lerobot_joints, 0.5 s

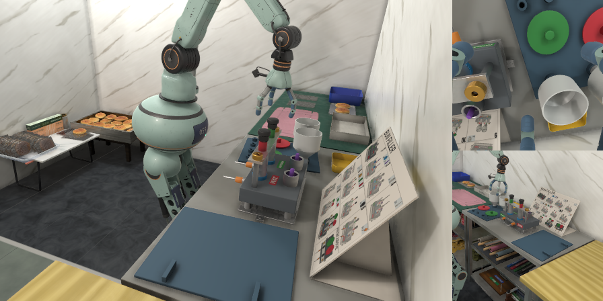R joints 13 18 112 5 51 -69, 410 -83 228, -8 7 -99, 61 79 1, 119, tips 0 -68 147, 58 33 147, -59 34 147. Torso joints 313. Base. Camera 605 -1171 543, -29 86 -41, 94 34 5
{"j1.pos": 13.3, "j2.pos": 17.9, "j3.pos": 111.7, "j4.pos": 5.4, "j5.pos": 51.4, "j6.pos": -69.4, "grip.pos": 84, "thumb_x.pos": 0.0, "thumb_y.pos": -67.8, "thumb_z.pos": 146.5, "index_x.pos": 58.2, "index_y.pos": 33.5, "index_z.pos": 146.5, "middle_x.pos": -58.6, "middle_y.pos": 33.8, "middle_z.pos": 146.6, "t1.pos": 313.0, "forward.pos": 0.0, "left.pos": 0.0, "turn_left.pos": 0.0}

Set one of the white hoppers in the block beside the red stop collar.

{"j1.pos": 2.9, "j2.pos": 29.2, "j3.pos": 97.3, "j4.pos": 0.0, "j5.pos": 48.2, "j6.pos": -65.4, "grip.pos": 84, "thumb_x.pos": 0.0, "thumb_y.pos": -68.0, "thumb_z.pos": 146.2, "index_x.pos": 58.2, "index_y.pos": 33.5, "index_z.pos": 146.4, "middle_x.pos": -58.3, "middle_y.pos": 33.4, "middle_z.pos": 146.1, "t1.pos": 313.0, "forward.pos": -0.1, "left.pos": 0.0, "turn_left.pos": 0.0}
